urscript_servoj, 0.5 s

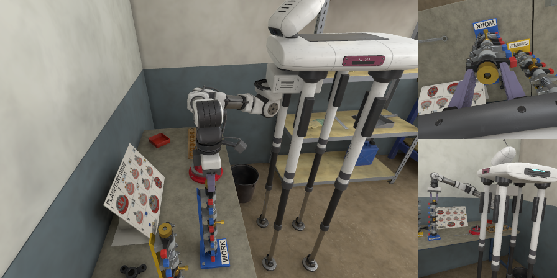R joints -28 106 -78 73 -78 106 -86, 479 535 384, 0 1 -100, -18 98 1, 40. Torso joints 656. Base. Camera 434 1014 845, 8 -84 -54, -100 -7 -3
servoj([-0.4851, 1.8469, -1.3574, 1.2718, -1.3650, 1.8444, -1.5071])
rq_move(163)
set_torso([0.656])
set_base([0.000, 0.000, 0.0000])

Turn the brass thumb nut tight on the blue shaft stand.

servoj([-0.4832, 1.8431, -1.3504, 1.2723, -1.3680, 1.8480, -2.6301])
set_base([0.000, 0.000, -0.0001])
